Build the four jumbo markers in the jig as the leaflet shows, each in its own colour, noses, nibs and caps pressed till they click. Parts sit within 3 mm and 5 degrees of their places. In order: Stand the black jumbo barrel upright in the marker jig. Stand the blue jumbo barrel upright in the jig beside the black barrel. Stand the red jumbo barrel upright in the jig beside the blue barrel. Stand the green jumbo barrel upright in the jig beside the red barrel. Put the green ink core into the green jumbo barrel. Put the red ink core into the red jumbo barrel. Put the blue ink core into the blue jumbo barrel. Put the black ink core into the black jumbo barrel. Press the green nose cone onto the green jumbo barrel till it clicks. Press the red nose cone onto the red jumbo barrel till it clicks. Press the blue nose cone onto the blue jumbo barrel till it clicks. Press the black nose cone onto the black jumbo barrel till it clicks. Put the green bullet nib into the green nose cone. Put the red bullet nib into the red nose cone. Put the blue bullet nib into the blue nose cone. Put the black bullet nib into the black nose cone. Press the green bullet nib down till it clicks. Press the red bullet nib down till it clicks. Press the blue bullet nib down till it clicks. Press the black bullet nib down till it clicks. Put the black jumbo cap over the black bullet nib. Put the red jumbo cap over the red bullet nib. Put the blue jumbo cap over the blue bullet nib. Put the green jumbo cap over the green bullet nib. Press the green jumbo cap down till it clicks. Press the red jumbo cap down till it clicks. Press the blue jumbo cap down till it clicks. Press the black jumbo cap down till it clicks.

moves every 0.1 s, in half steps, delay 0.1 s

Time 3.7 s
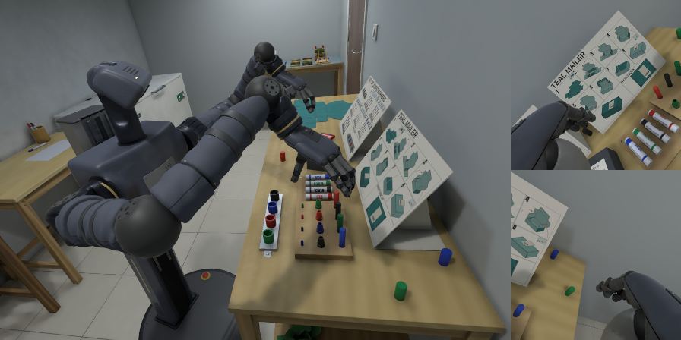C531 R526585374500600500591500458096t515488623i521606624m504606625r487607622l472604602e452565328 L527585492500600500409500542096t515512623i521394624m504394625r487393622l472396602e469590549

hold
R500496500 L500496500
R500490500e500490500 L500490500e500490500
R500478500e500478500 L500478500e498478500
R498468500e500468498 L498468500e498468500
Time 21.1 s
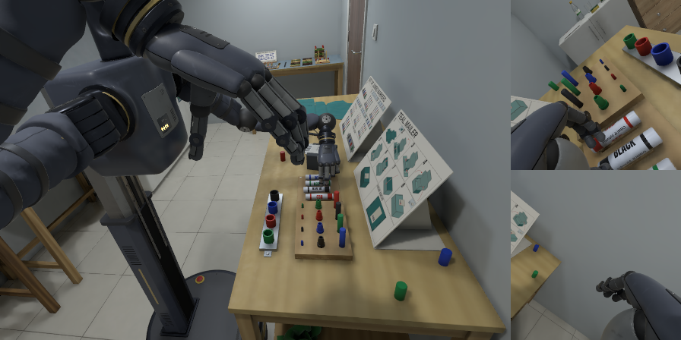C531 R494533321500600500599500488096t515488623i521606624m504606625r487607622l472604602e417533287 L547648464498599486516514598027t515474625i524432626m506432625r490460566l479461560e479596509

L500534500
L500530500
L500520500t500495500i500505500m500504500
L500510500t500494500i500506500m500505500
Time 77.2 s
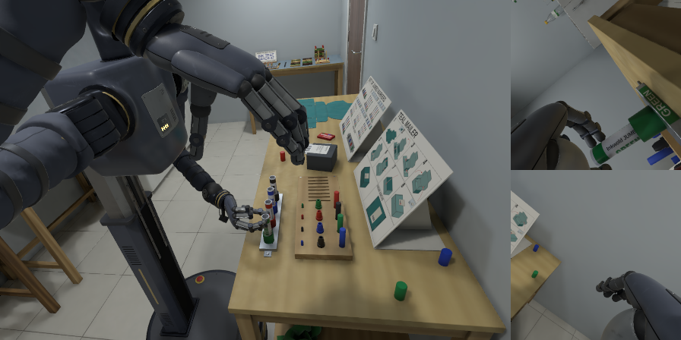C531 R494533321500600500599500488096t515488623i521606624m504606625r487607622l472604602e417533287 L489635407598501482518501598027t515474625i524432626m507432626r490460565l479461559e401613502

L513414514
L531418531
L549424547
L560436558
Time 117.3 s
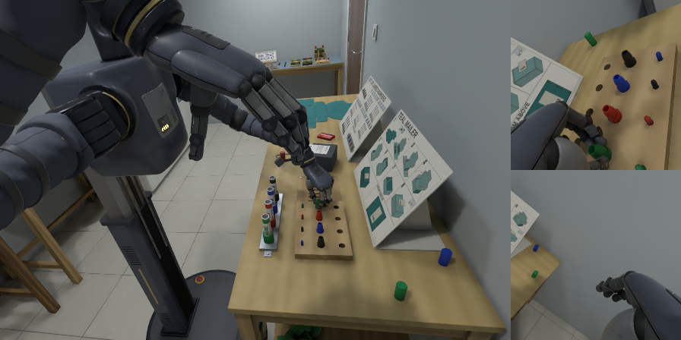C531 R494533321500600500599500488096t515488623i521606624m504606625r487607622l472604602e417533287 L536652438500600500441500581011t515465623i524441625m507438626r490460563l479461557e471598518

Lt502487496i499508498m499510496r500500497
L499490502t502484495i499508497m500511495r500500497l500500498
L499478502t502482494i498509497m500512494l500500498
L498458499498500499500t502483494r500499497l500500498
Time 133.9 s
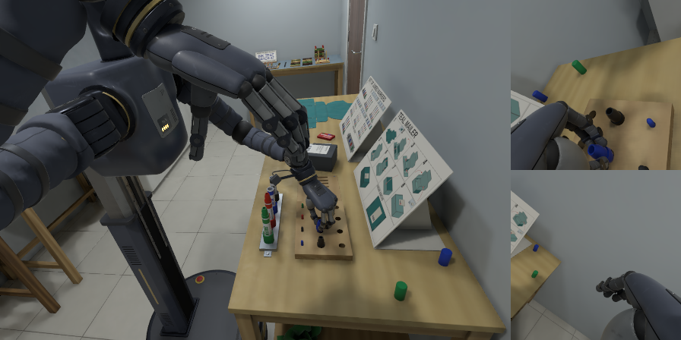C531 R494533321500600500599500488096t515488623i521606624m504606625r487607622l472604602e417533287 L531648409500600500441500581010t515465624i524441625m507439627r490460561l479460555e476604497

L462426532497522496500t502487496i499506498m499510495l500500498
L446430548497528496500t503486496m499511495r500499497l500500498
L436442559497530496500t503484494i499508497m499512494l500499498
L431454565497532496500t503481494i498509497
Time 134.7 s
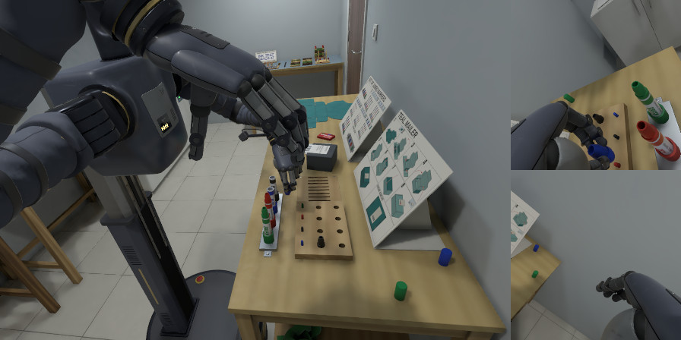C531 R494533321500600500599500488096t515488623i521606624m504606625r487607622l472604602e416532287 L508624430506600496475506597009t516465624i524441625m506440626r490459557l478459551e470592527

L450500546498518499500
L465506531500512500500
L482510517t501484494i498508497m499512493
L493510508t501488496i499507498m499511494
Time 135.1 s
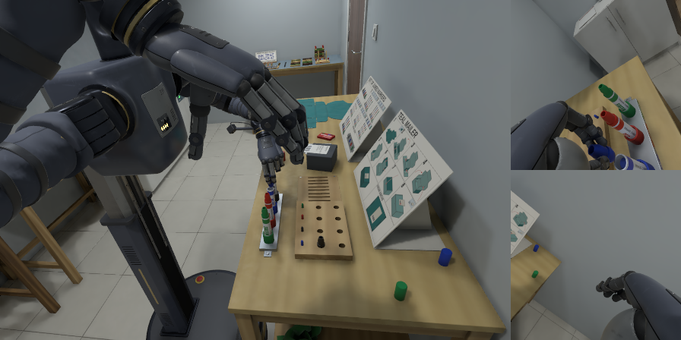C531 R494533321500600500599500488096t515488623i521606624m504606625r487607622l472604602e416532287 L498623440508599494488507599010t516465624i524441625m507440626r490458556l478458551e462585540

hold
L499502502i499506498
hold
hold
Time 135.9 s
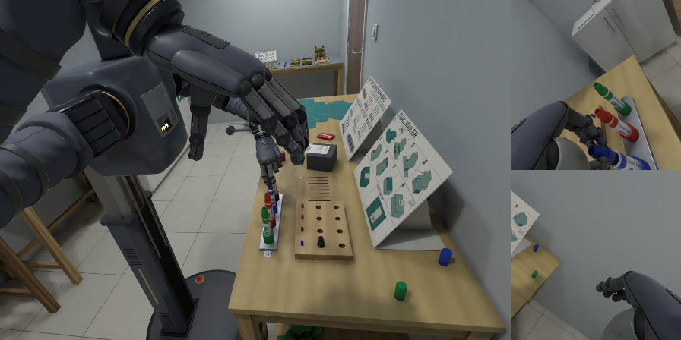C531 R494533321500600500599500488096t515488623i521606624m504606625r487607622l472604602e416532287 L496624441509599494489507599010t516466624i524441625m506440626r490457556l478458551e460584541

L499508502
L500514500
L500518500
L500518500
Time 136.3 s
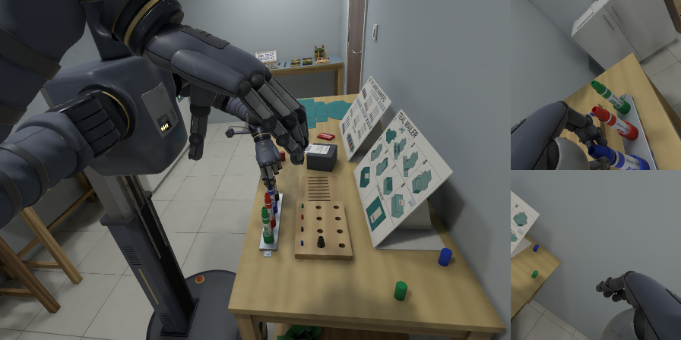C531 R494533321500600500599500488096t515488623i521606624m504606625r487607622l472604602e416532287 L496627441511599494489507599010t516466624i524441625m506440626r490457556l478458551e460585541

L500518500
L500518500
L499522502t502486495m499511494
L499524502t502483495i498507498m499512494
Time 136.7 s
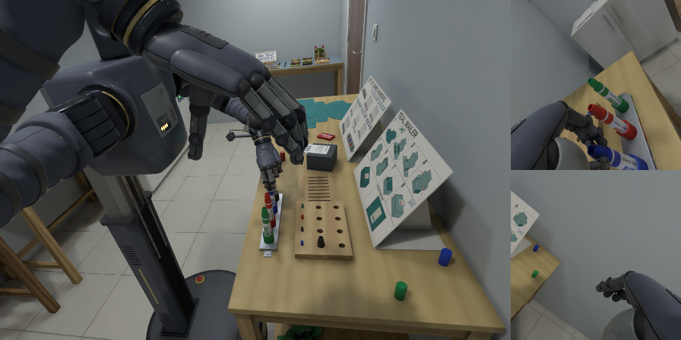C531 R494533321500600500599500488096t515488623i521606624m504606625r487607622l472604602e416532287 L496629441511599493489508599010t515466624i524442625m506440625r490457556l478458551e459586541

L500526504t502481493i498508497m500511495
L500524504t502480493i498509497m500512495
hold
hold
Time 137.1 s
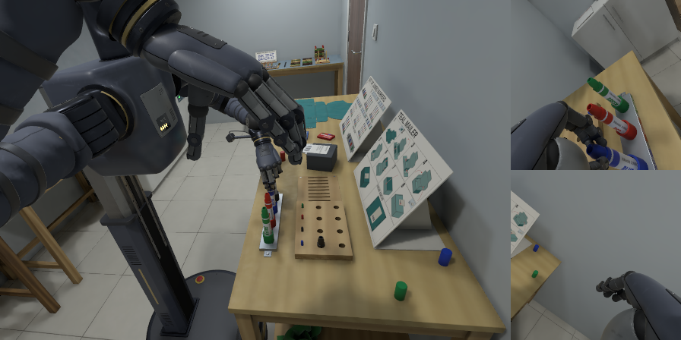C531 R493533321500600500599500488096t515488623i521606624m504606625r487607622l472604602e416532287 L496630441512599493489509599010t515465623i523441625m506440626r490457556l478458551e458586541

hold
hold
hold
hold
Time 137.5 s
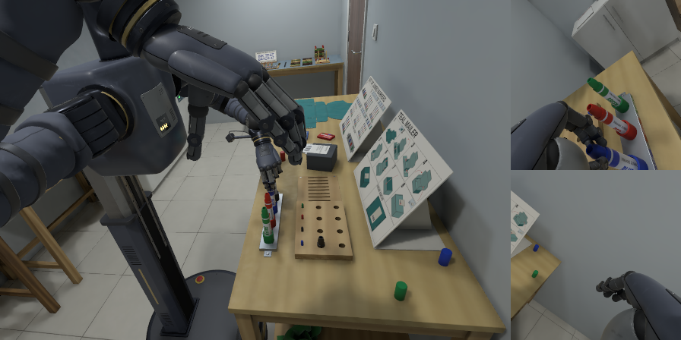C531 R493533321500600500599500488096t515488623i521606624m504606625r487607622l472604602e416532287 L496630441512599493489509599010t514465623i523442625m506440626r490457556l478458551e458586541

L500512504t502485495i499507497m500510496
L500502504t501495499i500502499m500503499
L502500501t500501500i500499500m500499500
L500502500t500502500i500498500m500498500
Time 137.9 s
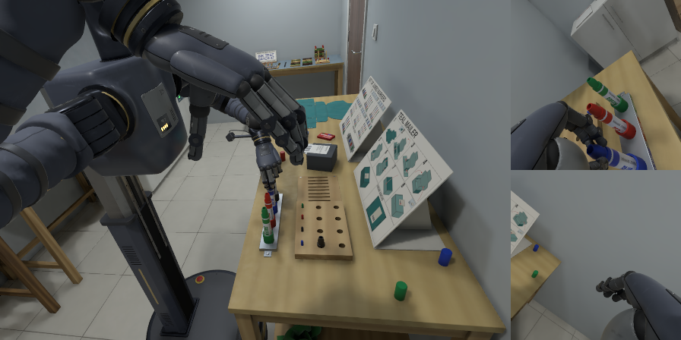C531 R494533321500600500599500488096t515488623i521606624m504606625r487607622l472604602e416533287 L496629441511599494489508599011t514466624i524441625m506439626r490457556l478458551e458586541

Lt500503500i500497500m500496500
Lm500497500
Lt500502500
L500496500
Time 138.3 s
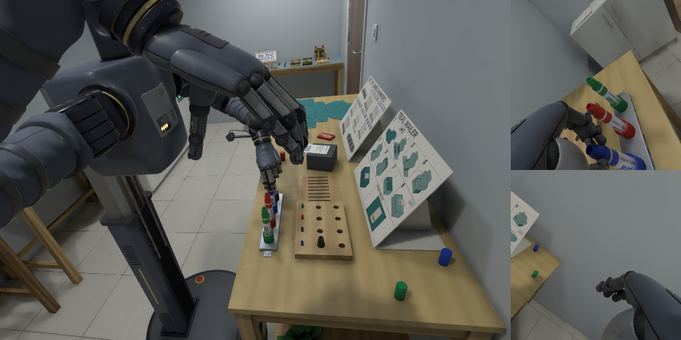C531 R494533321500600500599500488096t515488623i521606624m504606625r487607622l472604602e416532287 L496630441511599494489507599017t514468624i524438625m506436626r490457556l478458551e459586541

L500484500
L500470500t501500500i500498500r500502502l500501501
L500456500t501501500r500502506l501502506
L505452496t501506501i500494501m500495500r500500505l500501504
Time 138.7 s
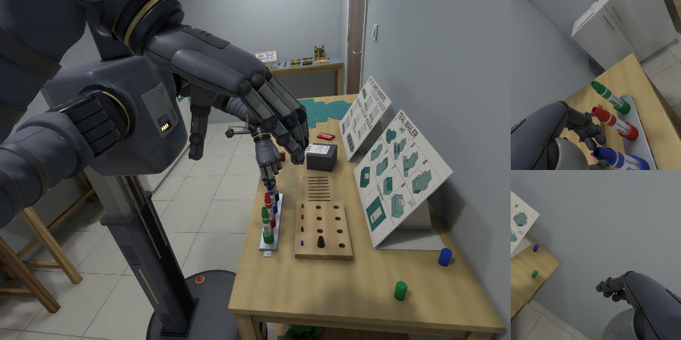C531 R494533321500600500599500488096t515488623i521606624m504606625r487607622l472604602e416532287 L496625441510599494489507599018t514469623i524437625m506436626r490459557l478459551e459585541

L514460483r500500503l500501503
L525476463r500500502l500500502
L540492442503500504500i500498500r500500502
L553506428504500505500t500501500r500499503
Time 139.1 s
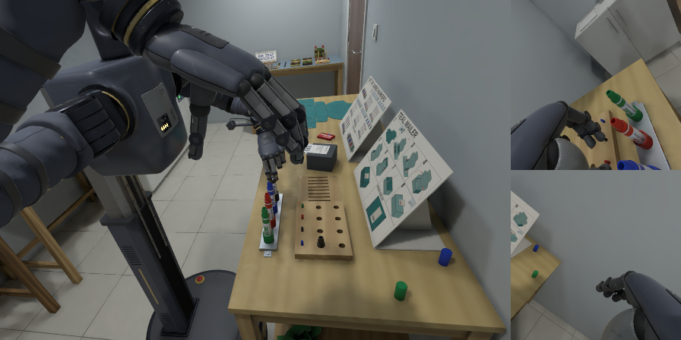C531 R494533321500600500599500488096t515488623i521606624m504606625r487607622l472604602e416532287 L500618436510599494489507599028t515475624i524432626m506431626r490459562l478460556e466585537

L557514420503500504500r500500502l501500502
L557522417502500505500r500500502
L555528420502500505500m501500499
L555534423503500504500r500501501l500500501
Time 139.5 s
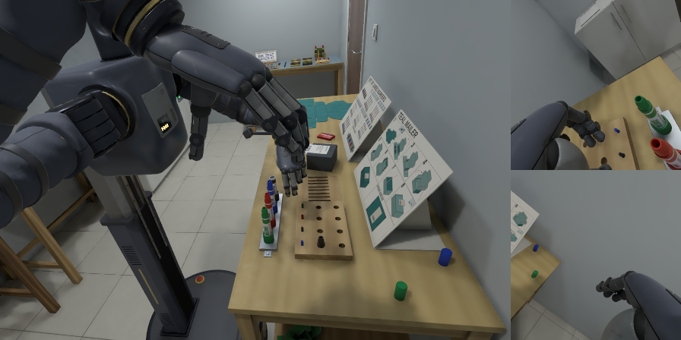C531 R494533321500600500599500488096t515488623i521606624m504606625r487607622l472604602e416532287 L513622418505600497489504599029t515475624i524431626m506431626r490459565l479460558e479592517

L554540425503498504500r500501501
L551546427503498504500l500500501
L546552436503500504500
L536552451
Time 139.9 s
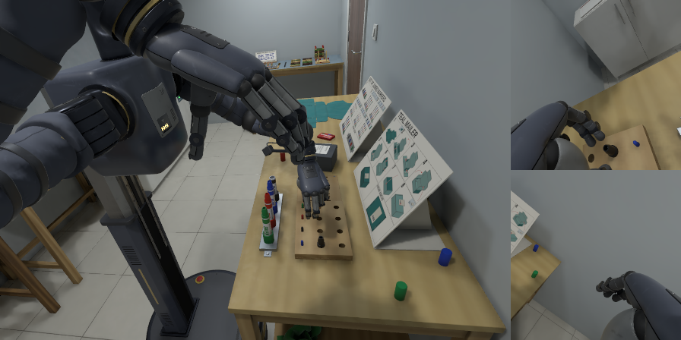C531 R494533321500600500599500488096t515488623i521606624m504606625r487607622l472604602e416532287 L524631402501600499489501599029t515475624i524431626m507431625r490460566l478461559e486593498

L524548468500500500500
L514540483500500500500
L508528493
L503518499
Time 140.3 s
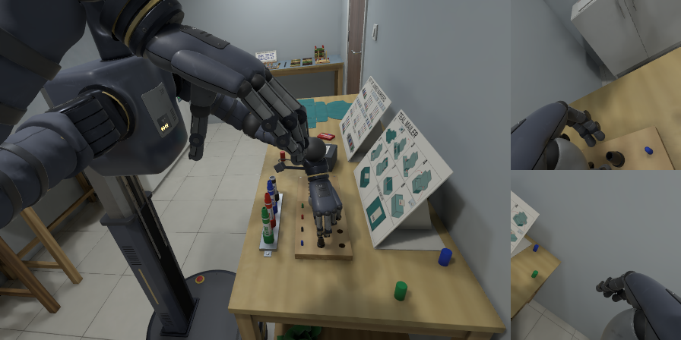C531 R494533321500600500599500488096t515488623i521606624m504606625r487607622l472604602e416532287 L529641395500600500489500599029t515475624i524431626m507431625r490460566l478460559e488594487

hold
hold
L500500500
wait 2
L500508500
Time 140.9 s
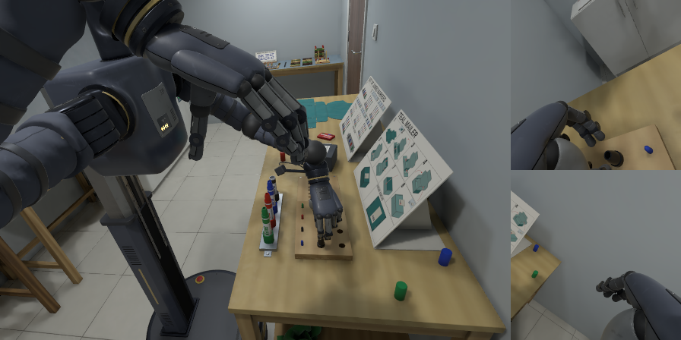C531 R494533321500600500599500488096t515488623i521606624m504606625r487607622l472604602e416532287 L530642395500600500489500599029t515475624i524431626m507431625r490460566l478460559e487595486

L500520500
L500534500
L500542500t500496500i500505500m500504500
L497536501t500495500i500506500
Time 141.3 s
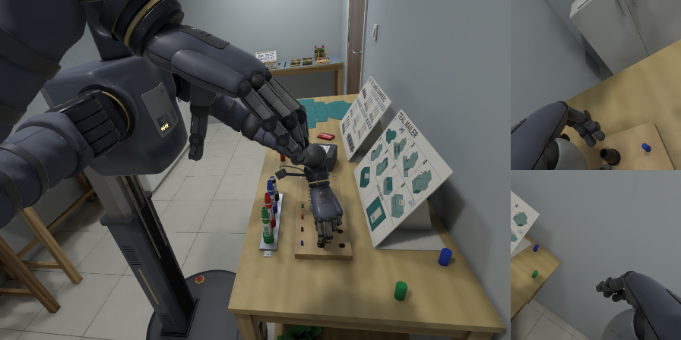C531 R494533321500600500599500488096t515488623i521606624m504606625r487607622l472604602e416532287 L530646395500600500489500599029t515475624i524431626m507431625r490460566l478460559e486596485

L500522500i500506500m500504500
L500510500t500496500i500506500m500505500
Lt500496500i500506500
Lt500496500i500506500m500505500
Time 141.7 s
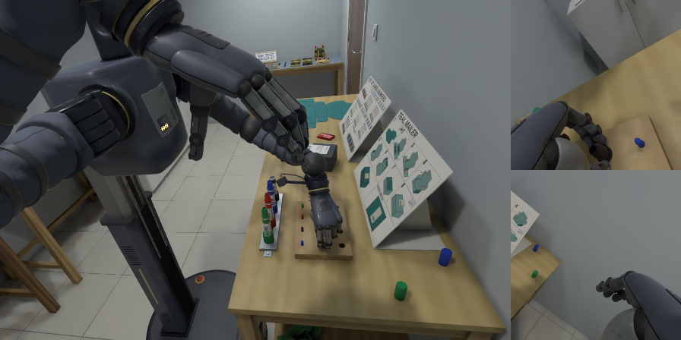C531 R494533321500600500599500488096t515488623i521606624m504606625r487607622l472604602e416532287 L530652395500600500489500599020t515471624i524437626m507435625r490460566l478460559e485597484

Lt500496500i500507499m500505500
Lt500501500i499501499m500505500
Lt501495499i499504499m499502499
L501500503t501486496i498507498m499505497r500500498l501500498
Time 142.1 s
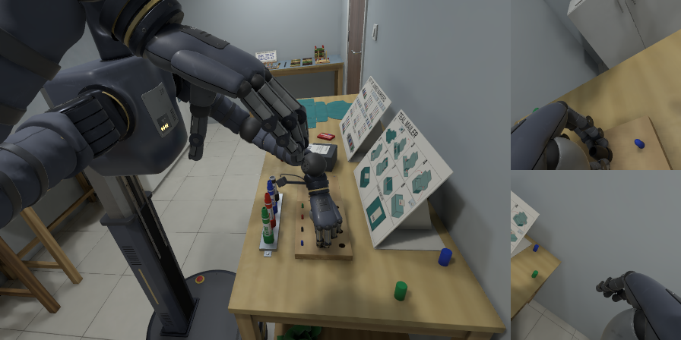C531 R494533321500600500599500488096t515488623i521606624m504606625r487607622l472604602e416532287 L529652395500600500489500599012t515468625i525442626m507439626r490460566l478460559e485597484

L501490503t502480493i498510497m499507496r500500497
L501476503t501485495i498508497l501500497
L499456506t502485495i498510497m500510496r500500497
L492440514i498511496r500500497l500500498
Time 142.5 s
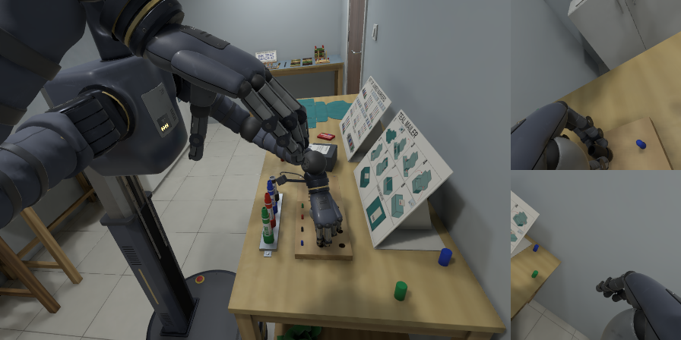C531 R494533321500600500599500488096t515488623i521606624m504606625r487607622l472604602e416532287 L530649395500600500489500599010t514465624i524442626m506438626r490460563l479460557e486597485

L483434536m500511495l500500498
L472436560499500497500t503484495m499511495r500500497l500500498
L463446576497500496500t504481493i497511496m499512494l500499498
L460456585496500498500t504480493i497512496m499513494r500499497l500499498
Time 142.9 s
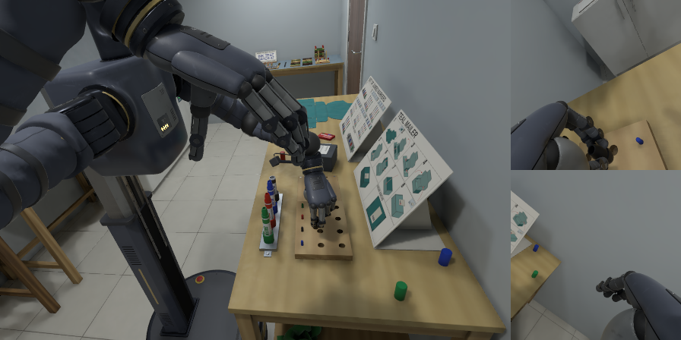C531 R494533320500600500599500488096t515488623i521606624m504606625r487607622l472604602e416532287 L526636403502600500489501599009t514465624i524443626m507439626r490460560l479460555e486595496

L458464589496500498500l500499498
L457468588r500499498l500499498
L456476590498500499500r500499498
L457480591496500498500
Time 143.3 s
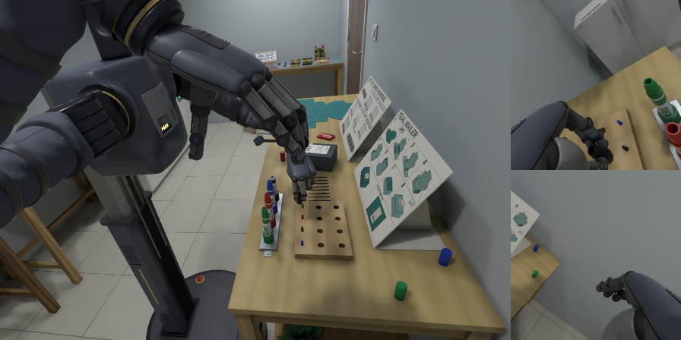C531 R494533321500600500599500488096t515488623i521606624m504606625r487607622l472604602e416532287 L517627422504600497489503599009t514465624i524444626m507439626r490459558l478459552e478593517

L457482592
L457486592498502499500t505480492r500498499
L459492587497502496500
L461496579
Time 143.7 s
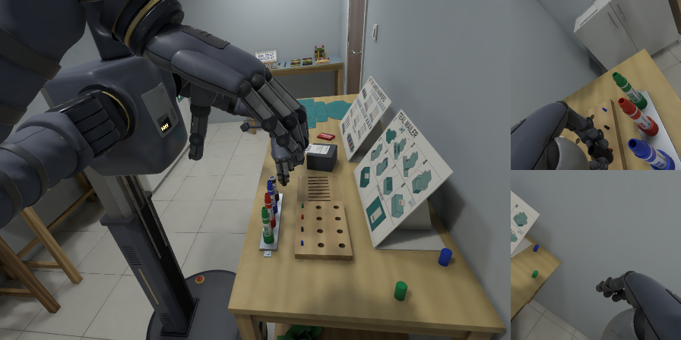C531 R494533321500600500599500488096t515488623i521606624m504606625r487607622l472604602e416532287 L507623442506600495489506599009t514465624i524444626m507439626r490458556l478459551e466585537

L469500565
L478504549500500500500
L487510532
L493510517
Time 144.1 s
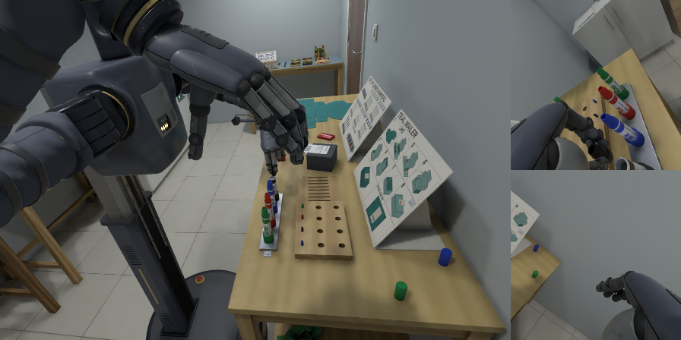C531 R494533321500600500599500488096t515488623i521606624m504606625r487607622l472604602e416532287 L500623457508599494489507599009t514465624i524443626m507439626r490457556l478459551e454573551

L497506505
L499502502
hold
Lt505481493i497512495m499513493
hold
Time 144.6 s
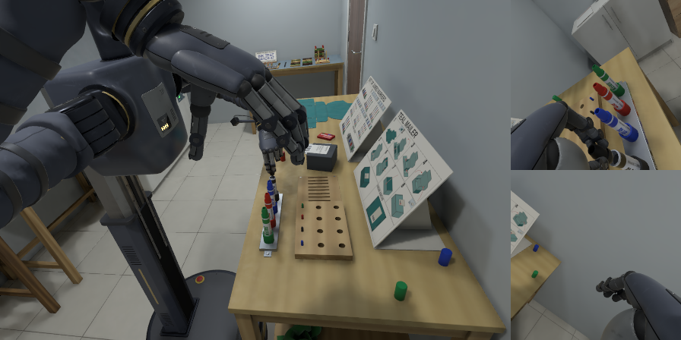C531 R494533321500600500599500488096t515488623i521606624m504606625r487607622l472604602e416532287 L499624459508600494489507599009t514465624i524443626m507439626r490457556l478459551e452571553

hold
L501502498496500507500
L501504498493498510500
L501504498494498506500
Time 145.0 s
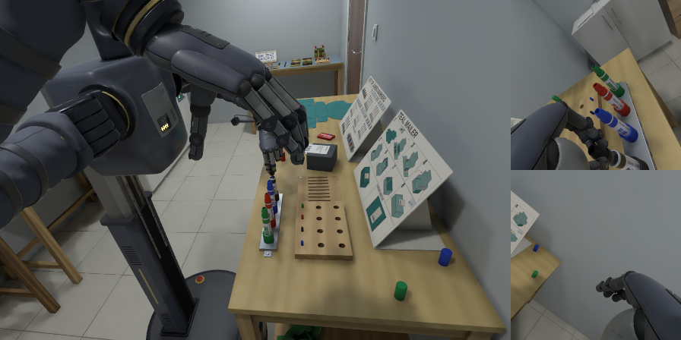C531 R494533321500600500599500488096t515488623i521606624m504606625r487607622l472604602e416532287 L499624459506600493489508599009t515466624i524443626m506439626r490457556l478459551e453571552

L500502500
L500504500
L500508500
L500514500
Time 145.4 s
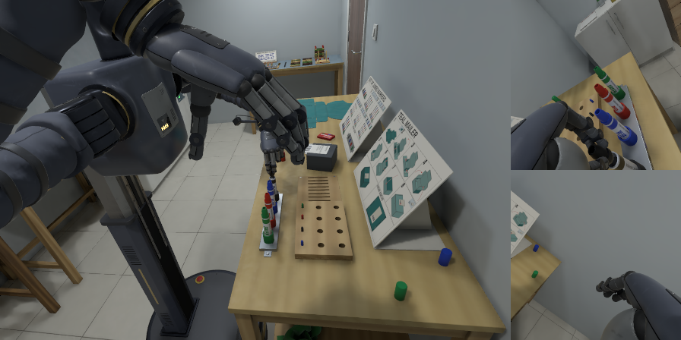C531 R494533321500600500599500488096t515488623i521606624m504606625r487607622l472604602e416532287 L499625459503599490488510599009t515466624i524443626m506439626r490457556l478459551e452572552

L500516500
L500518500
L500520500
L500518500
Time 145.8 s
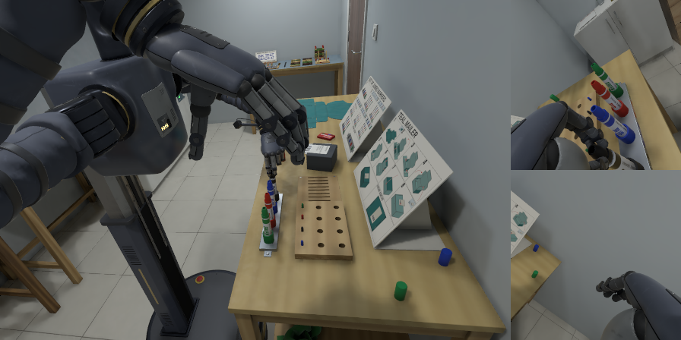C531 R494533321500600500599500488096t515488623i521606624m504606625r487607622l472604602e416532287 L499628459503599490488510599009t515466624i524443626m506439626r490457556l478459551e452573552

L499522502
L498526504
L498526504t503479493m499511496
hold
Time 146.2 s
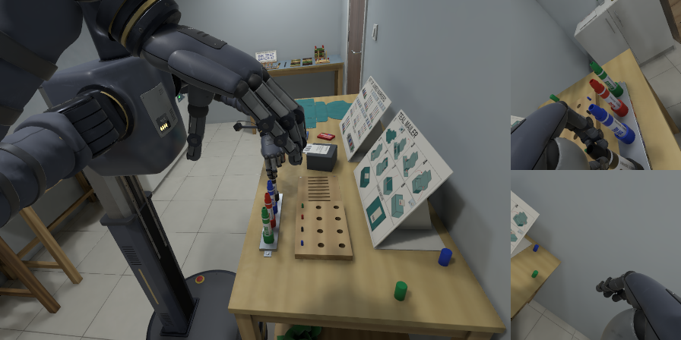C531 R493533320500600500599500488096t515488623i521606624m504606625r487607622l472604602e416532287 L499630458504599489488511599009t515466624i524444626m506439625r490457556l478459551e452574551

L500526504
hold
hold
L500514504t502490497i499506498m500506498
L500502504t501500500i500501500m500501500
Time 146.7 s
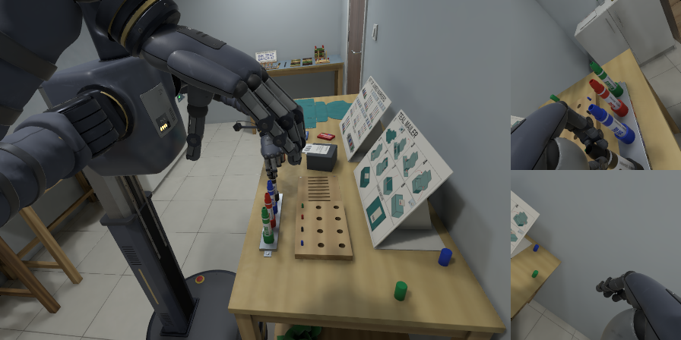C531 R493533321500600500599500488096t515488623i521606624m504606625r487607622l472604602e416532287 L499630458504599489488511599008t514465623i524444626m505439625r490457556l478459551e452574551

L502502501t500502500i500498500m500499500
L502502501t500503500i499497500m500497500
Lt500503500i499496500m500495500
Lt500503500
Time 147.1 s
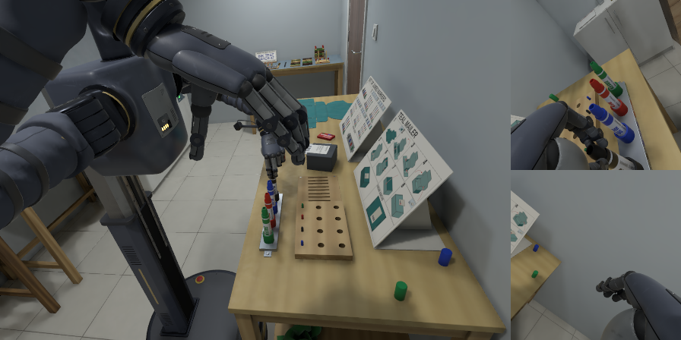C531 R494533321500600500599500488096t515488623i521606624m504606625r487607622l472604602e416533287 L499629458503599490488510599012t513467624i524442626m505438626r490457556l478459551e452574551

Lt500503500i500497500
Lt500501500m500501500
L500494500t501500500i500496499r500501502l500501504
L498484499t501500501m501501500r500502506l500501503
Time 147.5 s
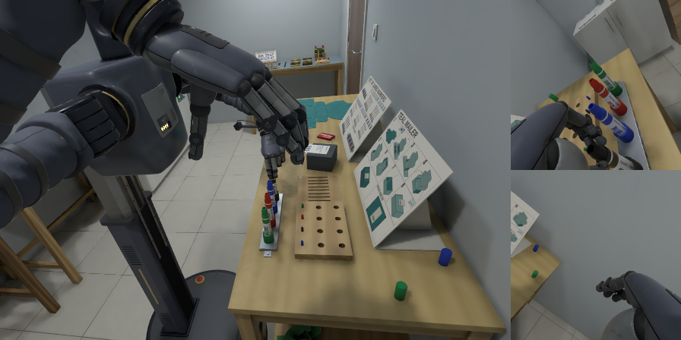C531 R494533321500600500599500488096t515488623i521606624m504606625r487607622l472604602e416532287 L499630459503599490488510599019t513470624i523438626m505434626r490457556l478459551e452574551

L500466500t501501501r500502504l501503504
L501446498r500502506l501501504
L509442491r500501505l501501504
L520452484t501500500
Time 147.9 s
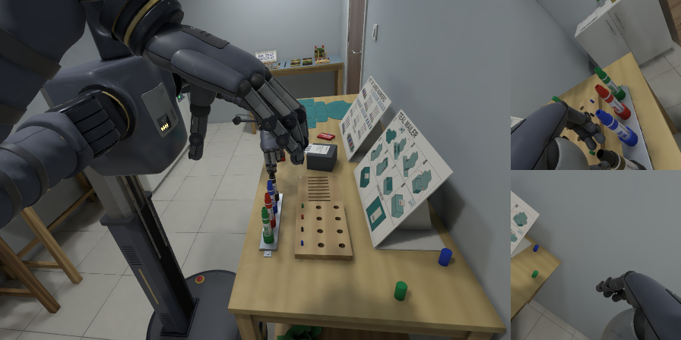C531 R494533321500600500599500488096t515488623i521606624m504606625r487607622l472604602e416532287 L499622458503599490488510599021t514471624i523435625m506435626r490459561l479461556e453571552

L524468481l500500502
L519482485r500500502
L511492492
hold
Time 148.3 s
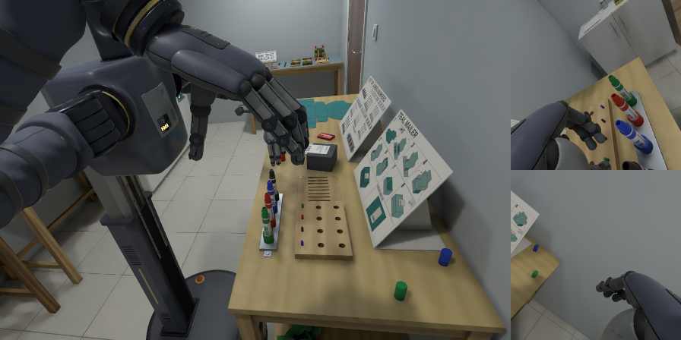C531 R494533321500600500599500488096t515488623i521606624m504606625r487607622l472604602e416532287 L503614455503600490488510599021t515471625i523435625m506435626r490460565l479461559e458573550

hold
hold
L500500500
Lt500501500i500498501m500501499
Lt500510502i500488503m499509493
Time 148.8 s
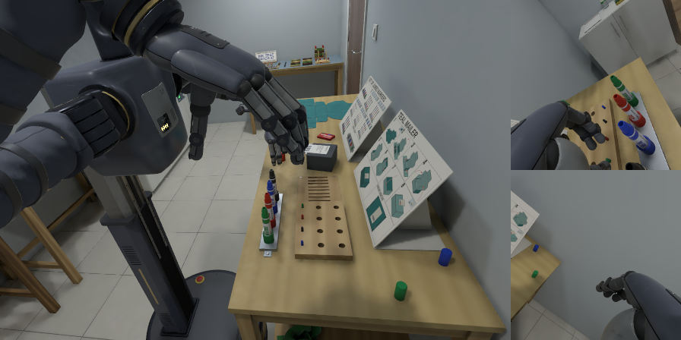C531 R494533321500600500599500488096t515488623i521606624m504606625r487607622l472604602e416532287 L504614455503599490488510599021t515471625i523435625m506435626r490460566l479461559e458573549

Lt500524502i497474502m499519476
Lt500535500i495466499m500518462
Lt500532497i495471496m501511461
Li494484496m501503473
